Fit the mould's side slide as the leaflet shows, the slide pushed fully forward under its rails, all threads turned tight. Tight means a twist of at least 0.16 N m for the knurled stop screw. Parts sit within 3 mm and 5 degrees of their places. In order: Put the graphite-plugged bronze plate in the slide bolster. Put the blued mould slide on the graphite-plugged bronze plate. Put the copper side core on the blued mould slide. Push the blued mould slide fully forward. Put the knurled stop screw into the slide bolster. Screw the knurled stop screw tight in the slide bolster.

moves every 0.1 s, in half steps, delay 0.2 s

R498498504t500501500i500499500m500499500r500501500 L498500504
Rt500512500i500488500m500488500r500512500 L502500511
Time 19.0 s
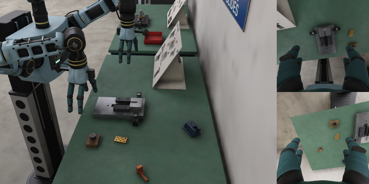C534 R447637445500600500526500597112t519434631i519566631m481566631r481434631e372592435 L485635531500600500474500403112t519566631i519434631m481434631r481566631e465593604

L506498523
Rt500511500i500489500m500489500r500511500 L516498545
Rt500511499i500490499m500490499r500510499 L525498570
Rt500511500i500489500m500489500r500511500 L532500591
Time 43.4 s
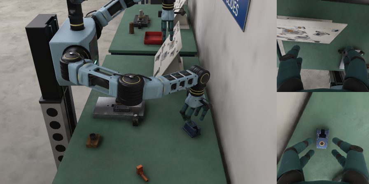C534 R556692484500600500414500449048t518468631i519532631m481532631r481468631e488630449 L534635593500600500498500400112t519566631i519434631m481434631r481566631e481599645

R495524508500516500500
R495544508500516500500
R496554506500510500500
R496550501
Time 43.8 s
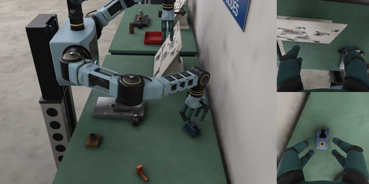C534 R556694485500600500412500452048t518468631i519532631m481532631r481468631e488631449 L534635593500600500498500400112t519566631i519434631m481434631r481566631e481599645

R498534501
R498518501
hold
hold
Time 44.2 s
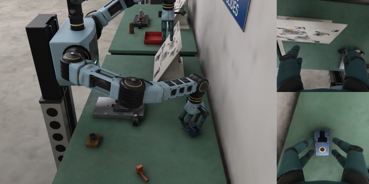C534 R556702485499600500410499456048t518468631i519532631m481532631r481468631e489635451 L534635593500600500498500400112t519566631i519434631m481434631r481566631e481599645

R497498499
hold
hold
hold
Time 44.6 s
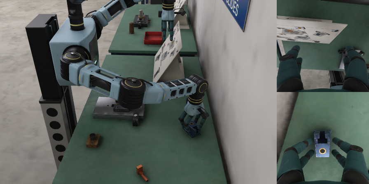C534 R556703485500600500410500456048t518468631i519532631m481532631r481468631e489635451 L534635593500600500498500400112t519566631i519434631m481434631r481566631e481599645

Rt500505500i500495500m500495500r500505500
hold
Rt500505500
Rt500505500i500495500m500496500r500505500
Rt500505500i500495500m500496500r500505500
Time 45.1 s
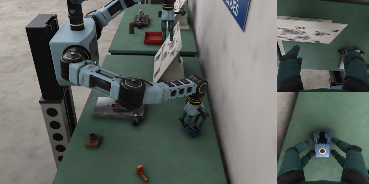C534 R556703485500600500410500456040t518472631i519528631m481529631r481472631e489635451 L534635593500600500498500400112t519566631i519434631m481434631r481566631e481599645

Rt501500500m500496500
Rt500499500i500495500m500496500r500499500
Ri500501500m500496500r500499500
Rt500506498i500492498m500492498r500509498
Rt500519493i500474489m500475490r500529489
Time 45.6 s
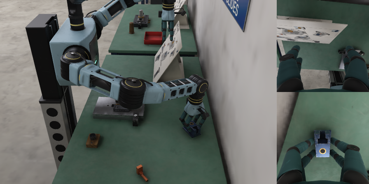C534 R556703485500600500410500456034t519474631i519524631m481525631r481475631e489635451 L534635593500600500498500400112t519566631i519434631m481434631r481566631e481599645

Rt500530487i500459477m500461478r500543477
R496496501t500532485i500456472m500457473r500545472
R496488501t500530486
R492478501499498498500
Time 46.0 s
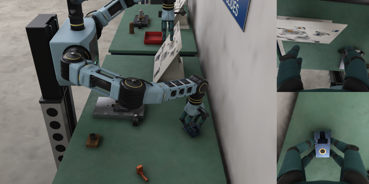C534 R556704485500600500410500456029t519477630i519522630m481522630r481477631e489635451 L534635593500600500498500400112t519566631i519434631m481434631r481566631e481599645

R477462508499492498500r500544473
R459450517499482498500
R435442526500472500500
R416444533500462500500
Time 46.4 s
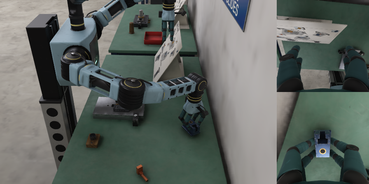C534 R554700486500600500411500454029t519477630i519522630m481522630r481477631e488634449 L535635593500600500498500400112t519566631i519434631m481434631r481566631e481599645

R403450537501458502500
R399458539501454502500
R397464540501454502500
R397466540501454502500
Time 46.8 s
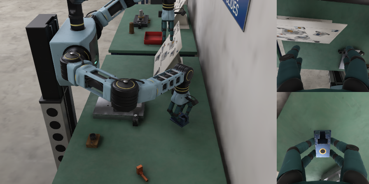C534 R540692492501600500424500435029t519477630i519522630m481522630r481477631e483630442 L534635593500600500498500400112t519566631i519434631m481434631r481566631e481599645

R395468540501452502500
R395468540501452502500
R395470540501452502500e490484491
R398472541501452502500
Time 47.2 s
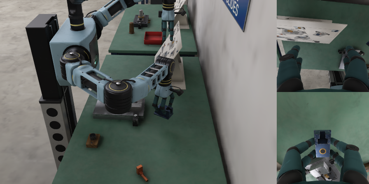C534 R522687499501600500446501416029t519477630i519522630m481522630r481477631e478629436 L534635593500600500498500400112t519566631i519434631m481434631r481566631e481599645

R398474541501454502500
R401476538501456502500
R416482533499462503500
R434488524499470503500
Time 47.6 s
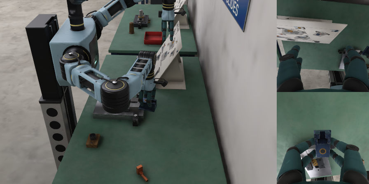C534 R504683506501600500473500404029t519477630i519522630m481522630r481477631e476627434 L534635593500600500498500400112t519566631i519434631m481434631r481566631e481600645

R457494516501480502500
R474498510500488500500
hold
R492498503
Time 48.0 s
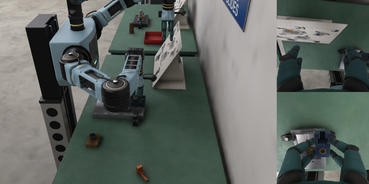C534 R493682510500600500490500401029t519477630i519522630m481522630r481477631e477626435 L534635593500600500498500400112t519566631i519434631m481434631r481566631e481600645

R496496501501500502500
hold
hold
B499500500
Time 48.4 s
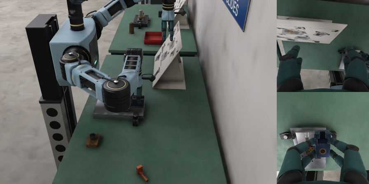C534 R492682510500600500491500400029t519477630i519522630m481522630r481477631e477627436 L534635593500600500498500400112t519566631i519434631m481434631r481566631e481600645

B492503500
B480509500
R491492503499500498500 B467515500
B456520500
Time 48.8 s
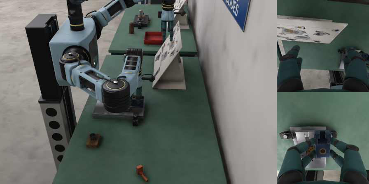C534 R491683511499600500491500400029t519477630i519522630m481522630r481477631e476627436 L533636593499600500498500400112t519566631i519434631m481434631r481566631e480600645

R490490508 B449523500
B448523500
B451522500
B458519500
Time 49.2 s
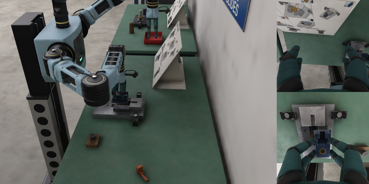C534 R470682521500600500491500400029t519477630i519522630m481522630r481477631e458626444 L512635603500600500498500400112t519566631i519434631m481434631r481566631e462599654

B468514500
B482508500
hold
hold
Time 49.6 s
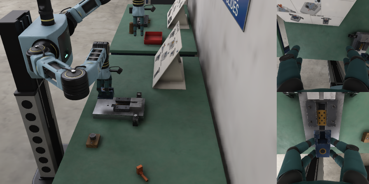C534 R453682529500600500491500400029t519477630i519522630m481522630r481477631e440627453 L495635611500600500498500400112t519566631i519434631m481434631r481566631e444600662

Rt500529487m500457472r500544472
hold
hold
hold
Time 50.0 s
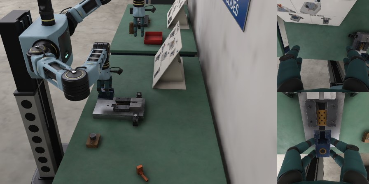C534 R455682528500600500491500400029t519477630i519522630m481522630r481477631e439627454 L497636611499600500498500400112t519566631i519434631m481434631r481566631e443600662

hold
hold
R500502500
R498510501
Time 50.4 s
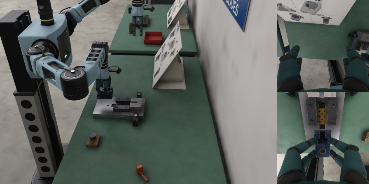C534 R454682529500600500491500400029t519477630i519522630m481522630r481477631e439627454 L496635611500600500498500400112t519566631i519434631m481434631r481566631e443600663

R496524501
R496538501
R498544501
R498542501
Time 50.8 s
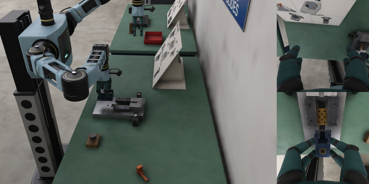C534 R454686529500600500491500400029t519477630i519522630m481522630r481477631e439628454 L496635611500600500498500400112t519566631i519434631m481434631r481566631e443600663

R498530501
R496518501
R496506499
hold
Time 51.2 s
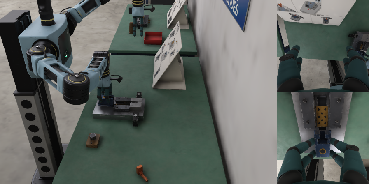C534 R454694529500600500491500400029t519477630i519522630m481522630r481477631e439632454 L496635611500600500498500400112t519566631i519434631m481434631r481566631e443600663

hold
hold
R498496501
R500500500
R503502501
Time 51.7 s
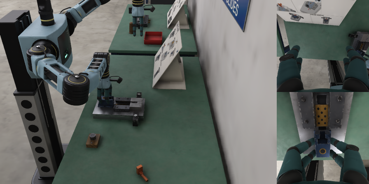C534 R454695529500600500491500400029t519477630i519522630m481522630r481477631e439632454 L496635611500600500498500400112t519566631i519434631m481434631r481566631e443600663

R508500499
R515496499
R520494497
R527494499
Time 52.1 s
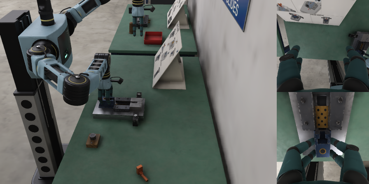C534 R455696528500600500491500400029t519477630i519522630m481522630r481477631e439633454 L496635611500600500498500400112t519566631i519434631m481434631r481566631e443600663

R537494497
R545494496
R549494495
R549494495
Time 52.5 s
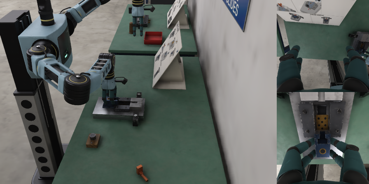C534 R461696528500600500491500400029t519477630i519522630m481522630r481477631e440633455 L496635611500600500498500400112t519566631i519434631m481434631r481566631e443600663

R547494496
R541494496t500528488
R533494497
R525494497
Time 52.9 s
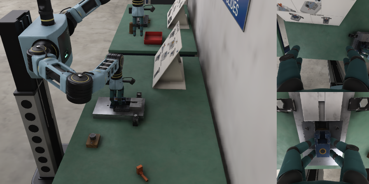C534 R470696527499600500491500400029t519477630i519522630m481522630r481477631e441633457 L496635611500600500498500400112t519566631i519434631m481434631r481566631e443600663

R516494498
R513494500
R508494499
hold
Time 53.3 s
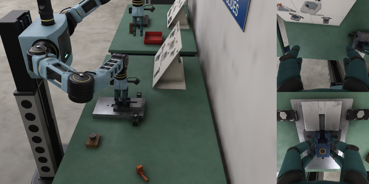C534 R475696527500600500491500400029t519477630i519522630m481522630r481477631e442633458 L496635611500600500498500400112t519566631i519434631m481434631r481566631e443600663

hold
hold
hold
R500496500
hold
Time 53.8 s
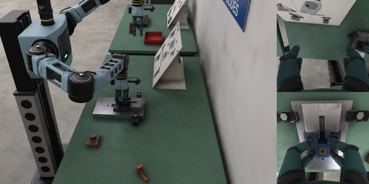C534 R475696527500600500491500400029t519477630i519522630m481522630r481477631e443633458 L496635611500600500498500400112t519566631i519434631m481434631r481566631e443600663

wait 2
R500500500t500518494i500471486m500471486r500530486
R502498499500498500500t500503500i500495499m500495499r500505499
R502498499t500498500i500502500m500502500r500498500
R502496499t500497500i500504500m500504500r500497500
R501484497500502500500t500494500i500508500m500507500r500493500
R500468487500504500500t500492500i500508500m500508500r500493500
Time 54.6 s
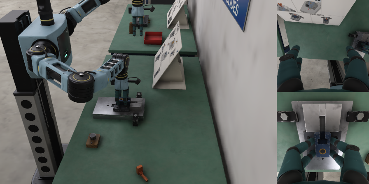C534 R475696527500600500492500400033t518475630i519524631m481524631r481475631e443633458 L496635611500600500498500400112t519566631i519434631m481434631r481566631e443600663

R504456458500512500500t500495500i500506500m500506500
R512454421500520500500r500497500
R518462391501530502500t500500501r500499500
R522472373501534502500
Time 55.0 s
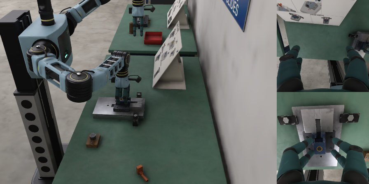C534 R477690522500600500487500401048t519468630i519531631m481531631r481468631e441631456 L496635611500600500498500400112t519566631i519434631m481434631r481566631e443600663

R523484364501538502500 L497498499
R524490361499538503500
R522496362499538503500
R523498364499538503500
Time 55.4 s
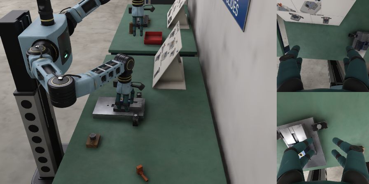C534 R481685500499600502466501406048t518468631i519532631m481532631r481468631e429629446 L496635611500600500498500400112t519566631i519434631m481434631r481566631e443600663

R523500364498538501500
R525500363498538501500
R524504361498538501500
R522506362500538500500
